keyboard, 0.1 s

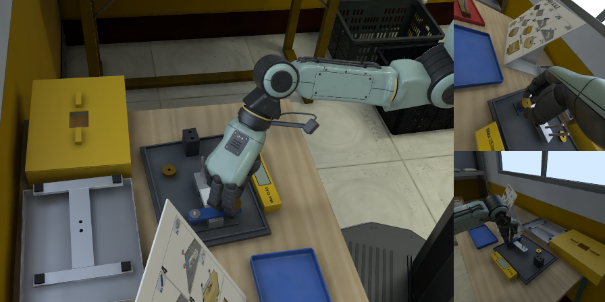R 81 878 668, 1 100 0, -61 0 -80, 17, tips 14 39 148, 31 77 150, 8 74 149, -13 50 68. Base. Camera 951, 6 74 67, 100 -8 0

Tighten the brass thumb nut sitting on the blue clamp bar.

> e6 x15
